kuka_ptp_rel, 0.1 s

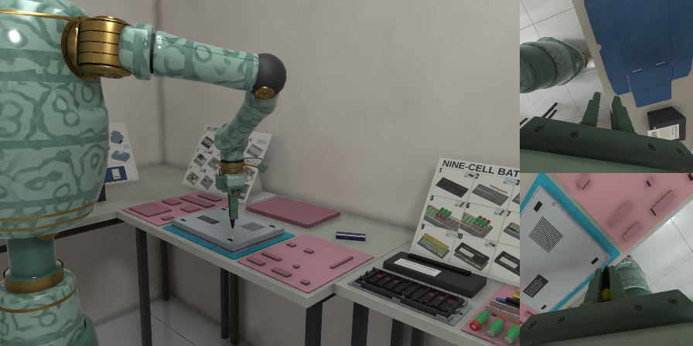R joints 82 56 -119 103 89 -65 -57, 389 -319 121, 2 -2 -100, -77 -64 -1, 12. L joints 42 90 -71 131 90 -79 18, 264 387 199, 1 0 -100, 76 65 1, 22. Torso joints 468. Base. Camera -633 -884 506, 88 42 -22, 43 -90 1

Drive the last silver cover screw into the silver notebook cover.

R: PTP_REL {A1 -0.38, A2 0.58, A3 0.56, A4 0.36, A5 -0.62, A6 0.35, A7 -12.88}
R: GRIP(0.4)
